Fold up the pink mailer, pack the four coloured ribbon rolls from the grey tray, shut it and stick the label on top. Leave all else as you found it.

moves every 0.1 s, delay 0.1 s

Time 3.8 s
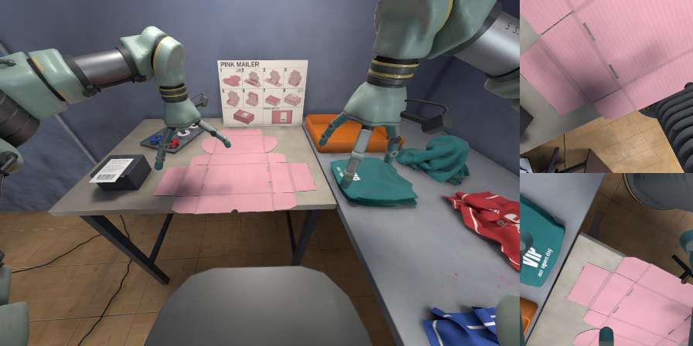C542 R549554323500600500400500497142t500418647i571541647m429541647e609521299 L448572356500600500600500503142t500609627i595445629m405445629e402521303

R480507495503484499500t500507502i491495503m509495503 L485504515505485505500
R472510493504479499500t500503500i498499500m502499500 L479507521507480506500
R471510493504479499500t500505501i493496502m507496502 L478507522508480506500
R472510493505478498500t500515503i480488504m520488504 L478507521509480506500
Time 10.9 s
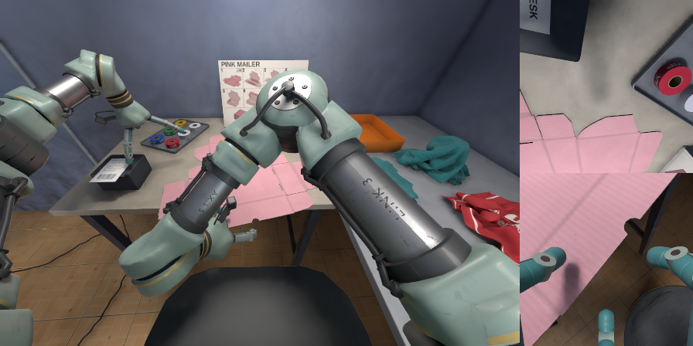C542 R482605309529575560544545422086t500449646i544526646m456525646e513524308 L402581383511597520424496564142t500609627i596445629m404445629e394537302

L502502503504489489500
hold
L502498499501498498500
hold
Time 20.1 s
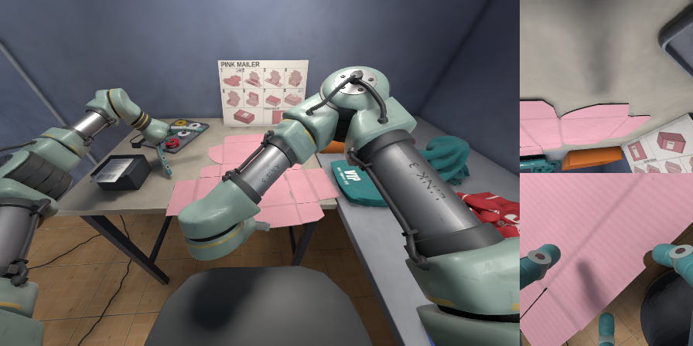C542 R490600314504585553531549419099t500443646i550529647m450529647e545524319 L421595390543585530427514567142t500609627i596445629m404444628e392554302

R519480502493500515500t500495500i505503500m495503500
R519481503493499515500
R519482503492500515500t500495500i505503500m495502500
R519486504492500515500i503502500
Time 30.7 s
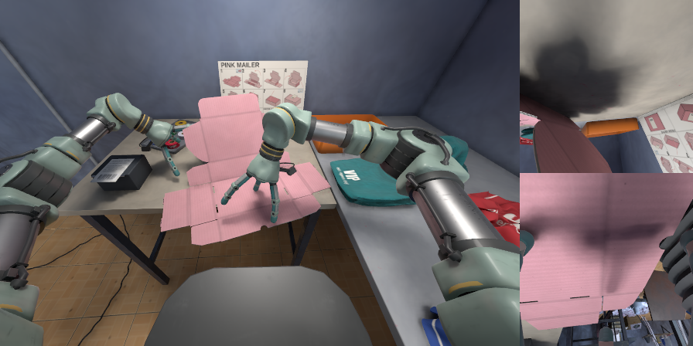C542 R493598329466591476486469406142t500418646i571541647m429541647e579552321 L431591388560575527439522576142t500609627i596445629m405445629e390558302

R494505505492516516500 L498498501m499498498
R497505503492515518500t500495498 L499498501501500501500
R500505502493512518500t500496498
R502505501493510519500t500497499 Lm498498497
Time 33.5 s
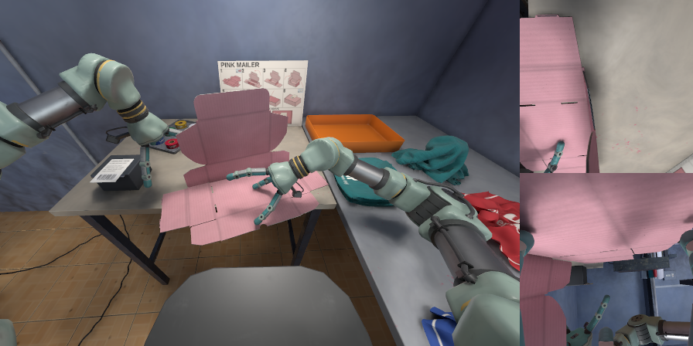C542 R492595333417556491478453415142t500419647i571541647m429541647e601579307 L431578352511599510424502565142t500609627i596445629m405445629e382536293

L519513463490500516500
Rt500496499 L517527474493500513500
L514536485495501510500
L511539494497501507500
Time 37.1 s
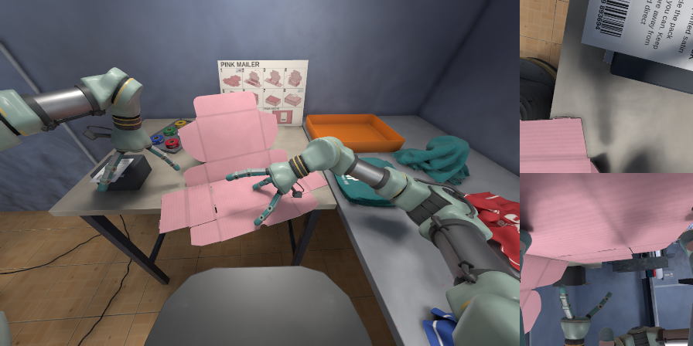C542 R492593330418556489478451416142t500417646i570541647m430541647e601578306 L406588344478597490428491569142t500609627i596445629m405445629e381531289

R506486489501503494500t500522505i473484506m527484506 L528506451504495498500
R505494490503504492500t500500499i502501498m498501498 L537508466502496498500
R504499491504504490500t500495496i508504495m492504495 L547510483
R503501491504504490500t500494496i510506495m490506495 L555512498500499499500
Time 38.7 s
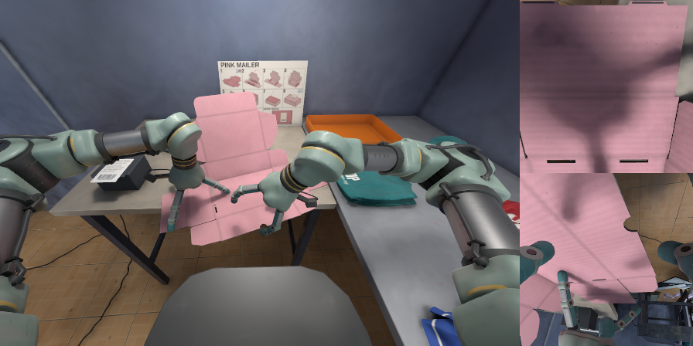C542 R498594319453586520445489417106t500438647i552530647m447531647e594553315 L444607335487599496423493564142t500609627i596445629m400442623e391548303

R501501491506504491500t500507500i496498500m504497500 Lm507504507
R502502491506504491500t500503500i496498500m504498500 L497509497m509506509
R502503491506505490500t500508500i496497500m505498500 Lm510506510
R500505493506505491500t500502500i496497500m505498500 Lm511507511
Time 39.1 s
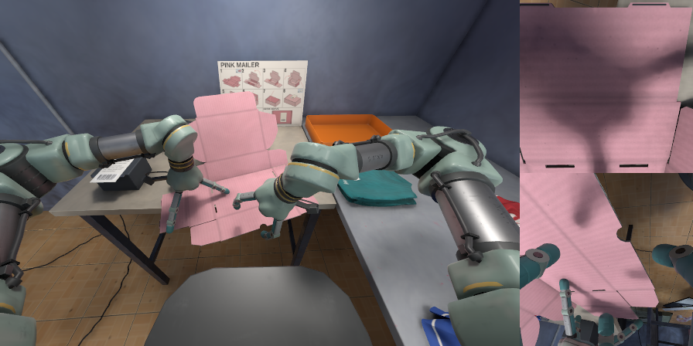C542 R499595316465589529440502420095t500444647i547527646m452528647e586546318 L444607335489599497423493564142t500609627i596445629m399441623e390549302

R496508495506505491500t500502500i496497500m504497500 Lm512508511
R493514498506504491500t500501500i496498500m504498500 Lm513509512
R490519500507505492500t500502500i496498500m504497500 Lm514509512
R487525503507505492500t500504500 Lm515510512
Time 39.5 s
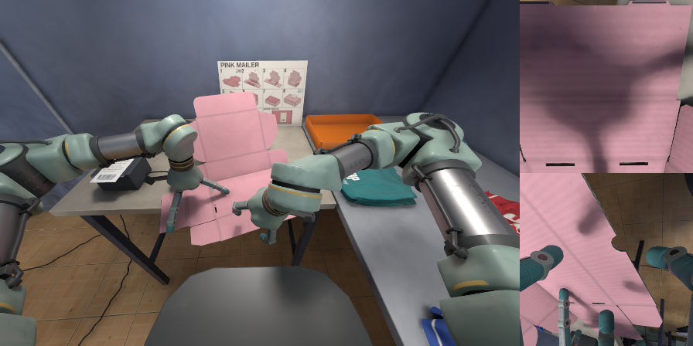C542 R497599315475590537437514424087t500447647i543525646m456525647e577542321 L444607335489599497424493564142t500609627i596445629m400442624e390549302

R487522503506504493500t500505500i498499500
R492513502504502496500t500505500
Rt500505499i492496499m508496499 Lm514509510
Rt500501500i499500500m501500500
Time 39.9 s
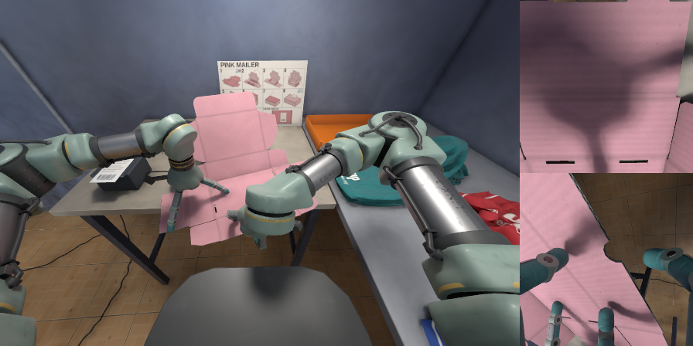C542 R494606316483588544434524428076t500453647i540523646m460523646e564543323 L445607335490599497424494564142t500609627i596445629m402444626e390548302

hold
hold
Rm498501500 Lm513508509
hold
R497500500
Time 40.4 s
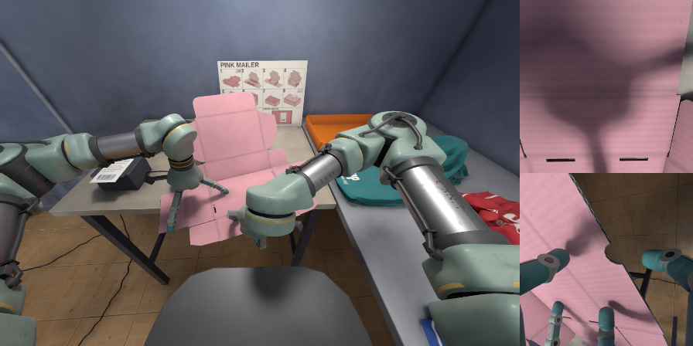C542 R494606316483588544435524428078t500452647i540523646m460523646e564543323 L445607336490599498424494564142t500609627i596445629m403444627e390548302

hold
Lm513508509
hold
hold
R495499508t500502500i497498500m503498500
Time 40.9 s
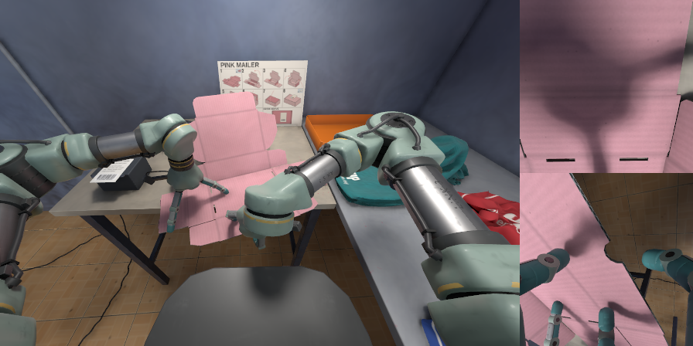C542 R493606316483588544435524428078t500452647i540523646m459524646e563543323 L445607336490599498424494564142t500609627i596445629m403444627e390549302

R492497516t500509499i490494499m510494499
R492491516499501499500t500502500i498498500m502498500e501493499
R495485510498501499500t500512498i486492497m514492497 Lm514508510
R496481505497500499500t500520495i476486492m523487492
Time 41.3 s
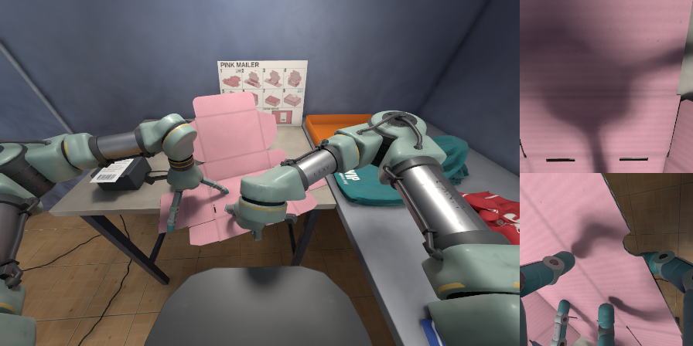C542 R491603321484589543434523428064t500459646i535520646m466519646e563541323 L444607336490599498424494564142t500609627i596445629m403444627e389548302

R497481504496500499500t500520495i475486491m523487492
R498483505495500498500t500495502i504502502m493504503
R498484506494500498500t500490504i507504503m487508506
R497485506494500498500i508504503
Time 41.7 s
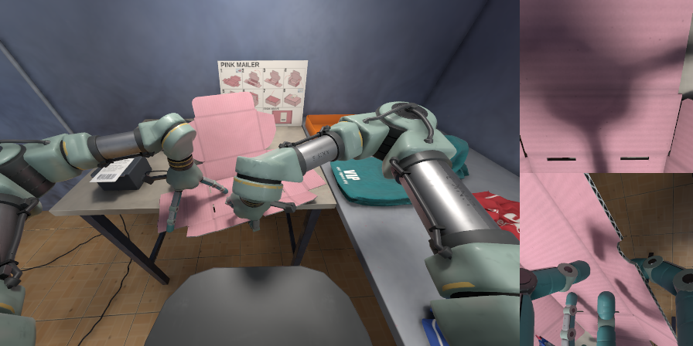C542 R491598322486591539435521427043t500470645i529517646m478512643e564538323 L444607336490599498423494564142t500609627i596445629m403445628e390548302

R497486506493500498500t500501501m498501502
R496487507493500497500t500507499i487492496m509494498
R496488510492500497500t500516495i474485490m521488492 Lm514507510
R495490513492500497500t500522490i464479482m529484484
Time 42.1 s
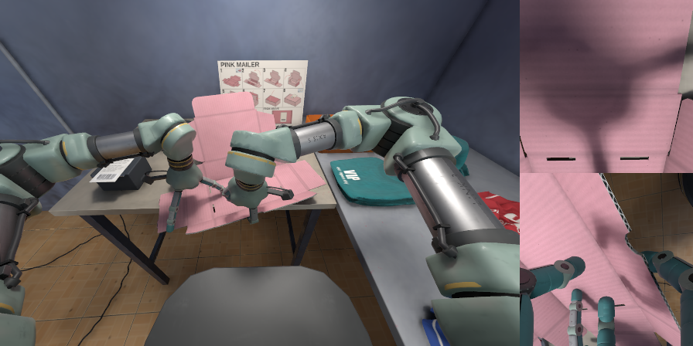C542 R490594325489595530435516425040t500474645i530517647m481511644e564535322 L444607336490599498423494564142t500609627i596445629m404445628e389548301

R494491516492500497500t500519491i467481481m524486485
R493493518491500497500t500509495i477487486m512493492 Lm515507510
R492495520491500497500t500498502i492495497m498501503
R491499525t500500503i493496499m499501504
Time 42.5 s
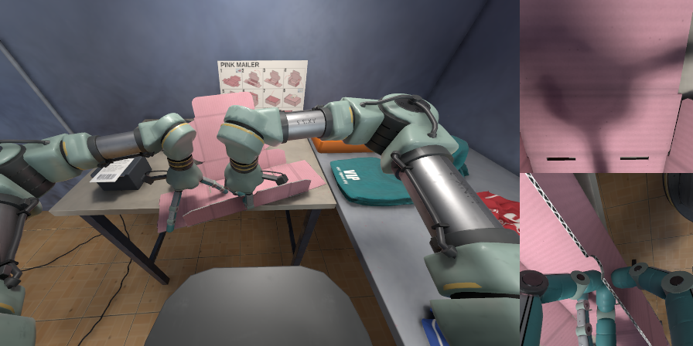C542 R488592331493598519436510424004t500488639i513507640m497501635e561535322 L444607336490599498423494564142t500609627i596445629m404445628e389548302

R489504530t500495505i499500502m493505507
R489511531t500491506i508505506m481512511
R490514528i508505505m480514509
R494513518i507504504m486510505
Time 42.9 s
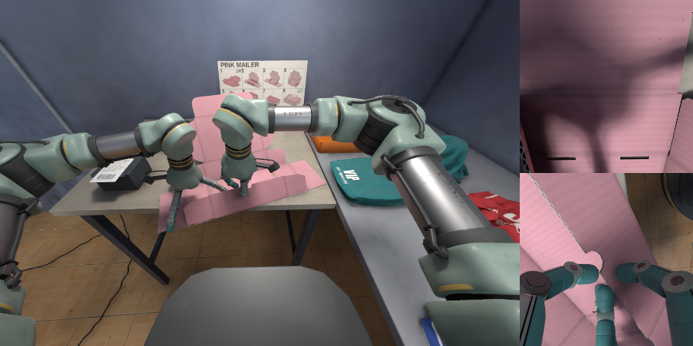C542 R484594341494598516436509424027t500479646i519511646m481511647e557536323 L444607336490599498423494564142t500609627i596445629m404445628e389548302

R498506507i505503503m498502500
R501497498t500499500m503498499 Lm515507510
R504487491i501501503
R506481488500497500500t500499500i500500502
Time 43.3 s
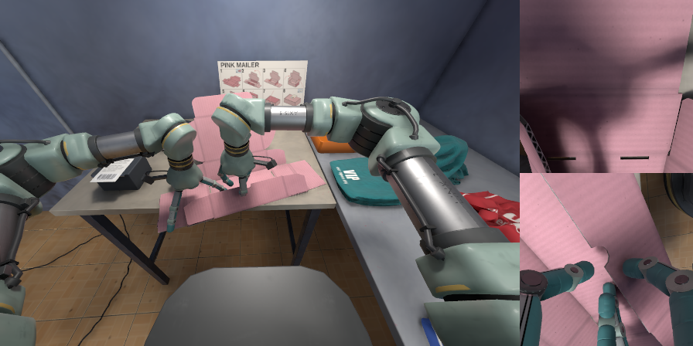C542 R483593342494598516436509424034t500478646i524514648m478513647e556536323 L444607336490599498423494564142t500609627i596445629m404445628e390548302

R508479488500493500500i498499501 Lm515507510
R509483493500487500500i495497499
R510487497500481500500i494496498
R510491501500478500500i494496497
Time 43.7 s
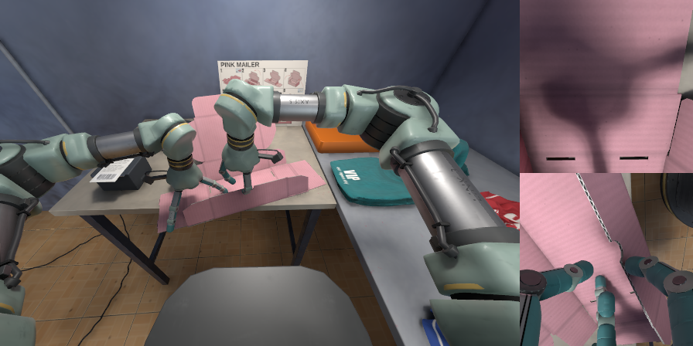C542 R487586338491598515448508415034t500477646i524514649m479512647e561531322 L444607336490599498423494564142t500609627i596445629m404445628e389548302

R511492502500478501500i495496497
R512492502500479502500i496497498
R513492502500480503500t500498501i500500499m499500500
R518492504498483506500i502501500
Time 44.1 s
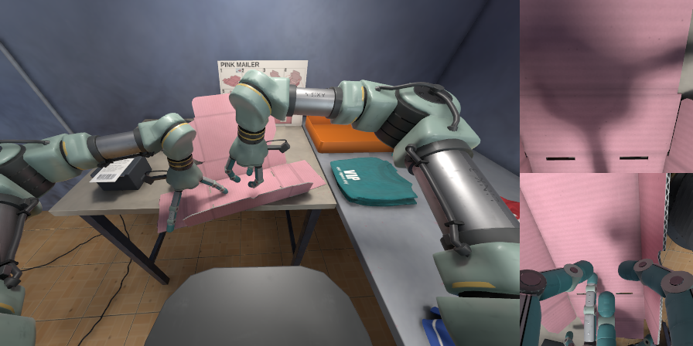C542 R490584339486598512470508405030t500477646i519511647m479512647e566530321 L444607336490599498423494564142t500609627i596445629m404445628e389548301

R523493506496487510500t500496500i505503500m497502500
R529494509493492514500
R532495511492495517500i503502500
R534495513491497518500t500496500i504502500m497502500
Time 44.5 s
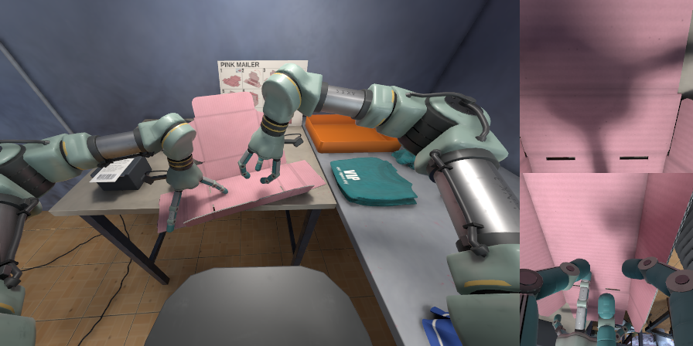C542 R500581342469595502485497401038t500473646i523513647m477514647e583536318 L444607336490599498423494564142t500609627i596445629m404445628e389548301

R535496513490498518500t500496500i504502500m497502500
R535496513490498518500t500495500i504503500m496502500
R535496513490498519500i503502500m497502500
R535498515491500519500t500496500i504502500m496502500
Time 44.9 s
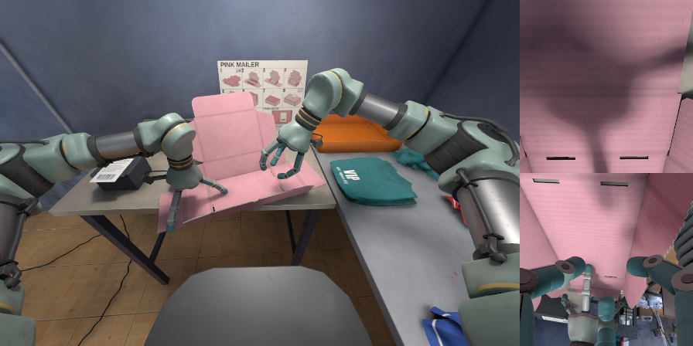C542 R512579347448585489491482402048t500468647i528516647m473516647e598546313 L444606336490599498423494564142t500609627i596445629m404445628e389548301

R534500517492502518500t500497500m496502500
R533504520493506516500t500496500i504502500m495502500
R533507523494509515500t500497500i503502500
R533511526494511515500t500496500i504503500m496502499 Lm515508510
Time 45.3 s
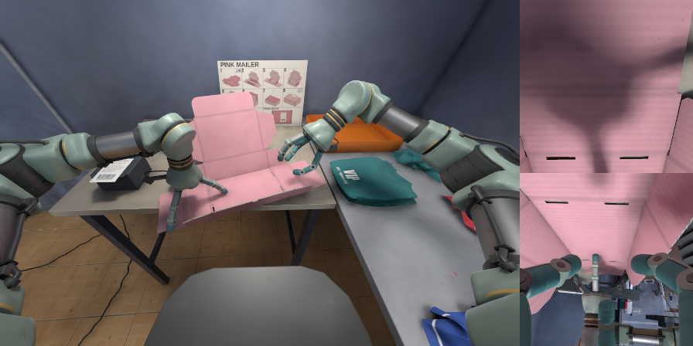C542 R525580354430570486490471405058t500463647i532518647m468518647e607555307 L444606336490599498423494564142t500609627i596445629m405445628e389548301

R533513529494513515500t500496500i503502500
R532514529493513515500t500495500i504502500m496503500
R530513527493512514500t500497500m497502500
R520508518495508510500
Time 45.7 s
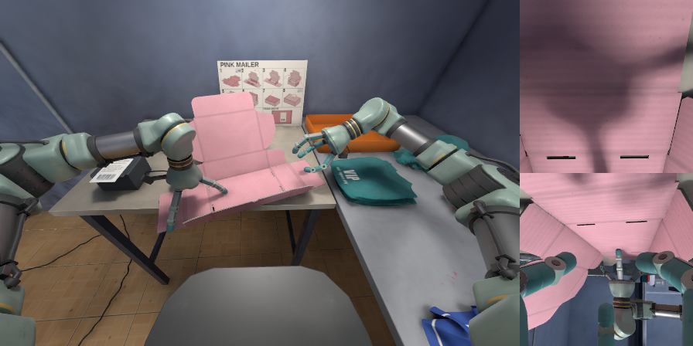C542 R537585365416554493482460410067t500458647i536521647m464521647e610563304 L444606336490599498423494564142t500609627i596445629m405445629e389548301

Lm514507510
hold
Lm514506510
hold
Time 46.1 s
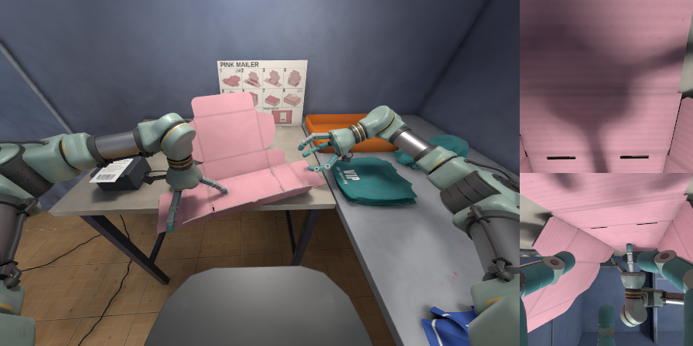C542 R539586367413550494481457412068t500458647i536521647m463521646e610565304 L444606335490599498423494564142t500609627i596445629m404445628e389548301

R499499500t500499500i501501500
Rt500489501i510506501m491505501
Rt500465499i529517499m471517499
Rt500448490i547527490m455526491
Rt500448480i546526482m456526484
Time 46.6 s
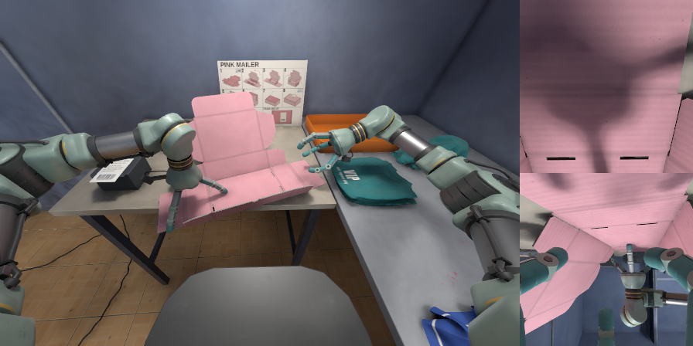C542 R539586368414550494481457412113t500434648i555532648m445532648e610565304 L444606336490599498423494564142t500609627i596445629m404445628e389548301

Rt500468482i532518482m468519482
Rt500485489i515509488
Rt500492493m493504494
Rt500493494 Lm515507511
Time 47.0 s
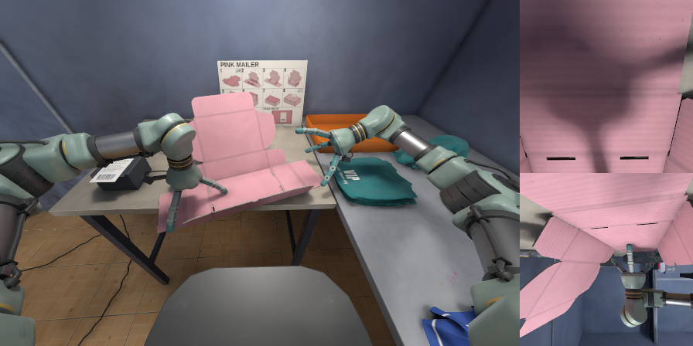C542 R539586368414550494481457412142t500394631i594554630m406555630e610565304 L444606336490599498423494564142t500609627i596445629m404445628e389548301

Rt500499498
R497501497
R489508488
R480515479
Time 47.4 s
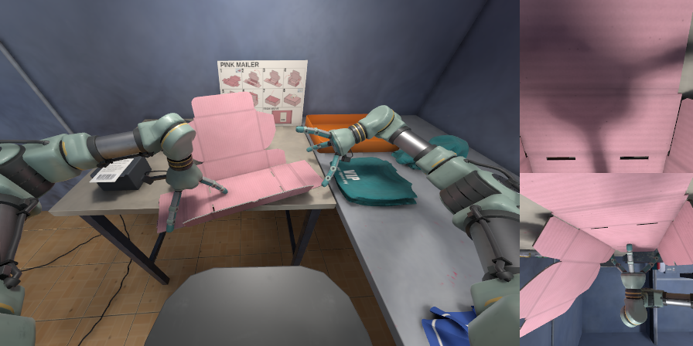C542 R539586367414550494481457412142t500391627i594555629m405555629e610565304 L444606336490599498423494564142t500609627i596445629m404445628e389548301

R473517476 Lm516507511
R471513482
R472505501498499500500
R473500520496499500500
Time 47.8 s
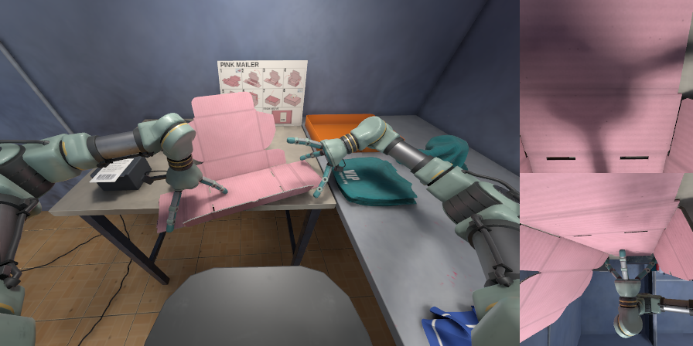C542 R530592360414550494481457412142t500391627i594555629m405555629e611570302 L444606336490599498423494563142t500609627i596445629m404445628e389548301

R473498535495498500500
R475496539496498500500
R476496535497496500500i502501499
R478496526497494499500
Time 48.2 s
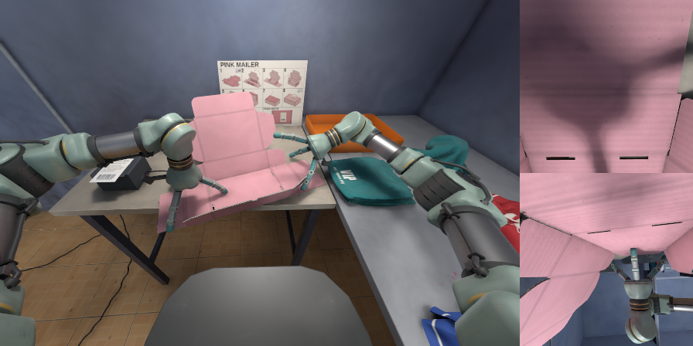C542 R521591372414550489483452414142t500391627i595555629m405555629e594566314 L444606336490599498423494563142t500609627i596445629m405444628e389548301

R480497510498488499500
R484497496500484500500t500503502m503498502 Lm515508511
R491498489501487501500t500504503i492495507m505497505
R498498489501492500500t500504503m505497504
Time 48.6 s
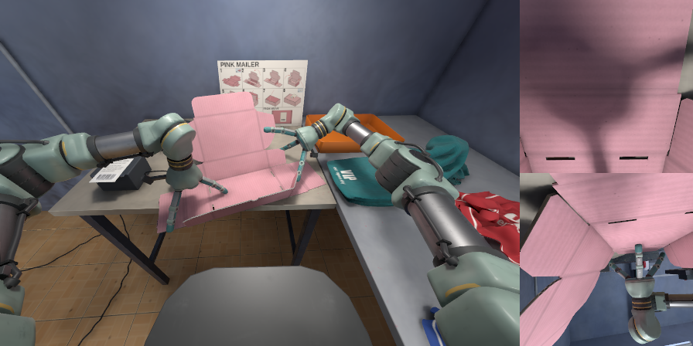C542 R514591375417550474497450413142t500393628i597556627m407554630e577561321 L444607335490599498423494564142t500609627i596445629m404444628e389548301

R503500490501497500500t500504503i492496506m505497504
R504500490502498500500i495497504
R504500490502499501500t500503502i495497503m503498502
R504500490502499501500t500503502i495498503m503498502
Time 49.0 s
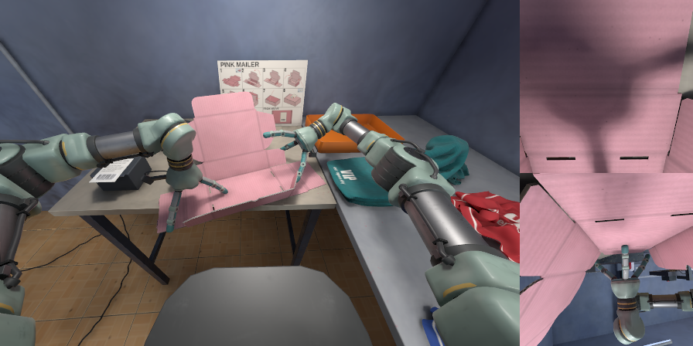C542 R515591372418550471501452412142t500397631i590552633m412551635e579561320 L444606335490599498423494564142t500609627i596445629m404445628e389548301

R504500491501499501500m503498502
R504500491501499500500t500504503m503498502
R504500491501499500500t500505504i496498502m504497502 Lm516508512
R504500491502499501500m504498502
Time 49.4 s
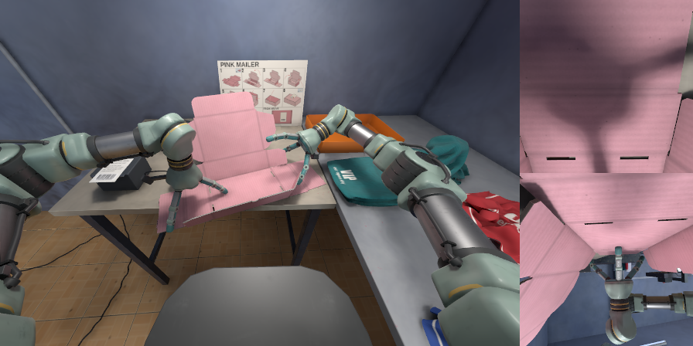C542 R517591369419550471503454411142t500400634i586550636m416549637e586563318 L444606335490599498423494564142t500609627i596445629m404445628e389548301

R504500491502499501500t500505504i495497503m505497502
R504500491502498501500i496497502
R505500491i496497502
R504500491501499501500t500503502i496498503m502499502
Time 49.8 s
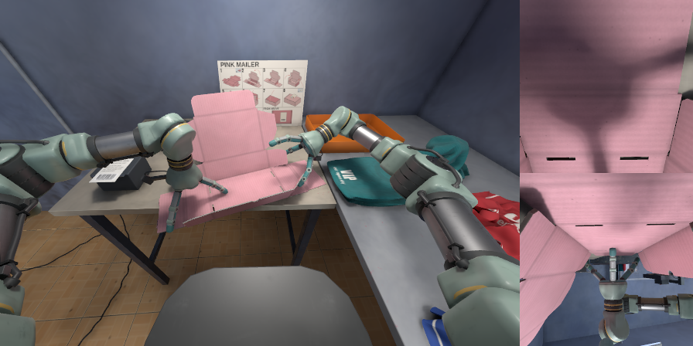C542 R519591366419550471505457410142t500404637i582547638m421546639e590564316 L444607335490599498423494564142t500609627i596445629m404445628e389548301

hold
Rt500503502i497499502 Lm517509512
R499499498t500504502i496498502m502499501
Rt500504502i496498502m503499501
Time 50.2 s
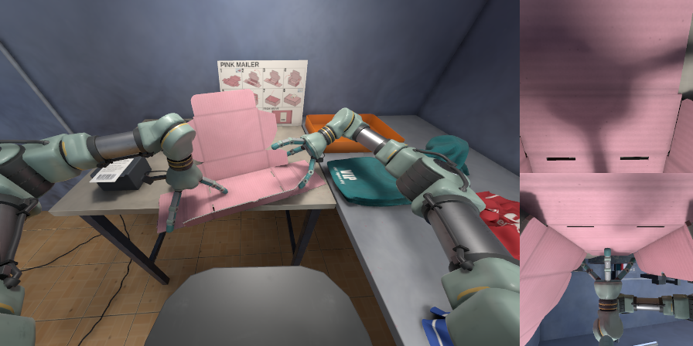C542 R521591364418550471506457410142t500407639i579545640m422545641e592565315 L444607335490599498423494564142t500609627i596445629m404445628e389548301

hold
Rm502499501 Lm517508512
Rt500501501
R499499498500499500500t500501501i498499501m501499501
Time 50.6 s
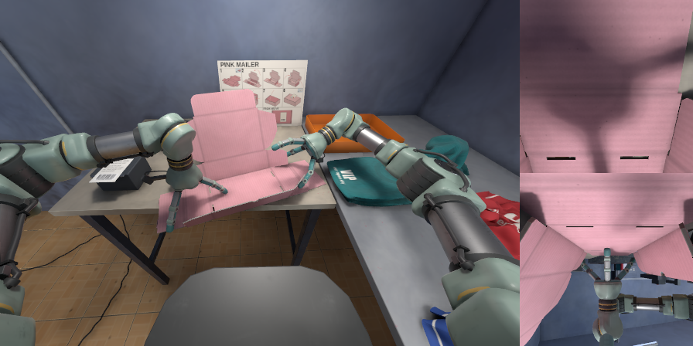C542 R521591364418550471506457410142t500409640i577544641m425544642e592565315 L444606335490599498423494564142t500609627i596445629m404445628e389548301

R500499495501499500500t500507504i493496504m505496504
R496499492502499500500t500508505i493496505m506496504
R489499490i494497504
R480499490t500508504i492496505m507496504
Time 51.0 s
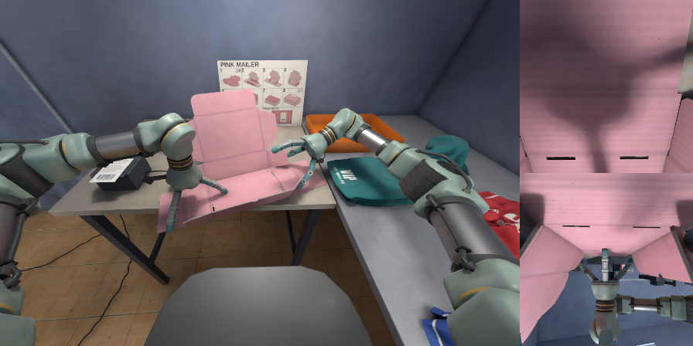C542 R520591362419550471507459409142t500415644i572541645m430540645e593565314 L444606335490599498423494564142t500609627i596445629m404445628e389548301

R475499490t500507504i492496504m507496504
R472499489t500508504i491496504m507496504
R471499489m504498502
R471500488t500506502i494497502m503499501
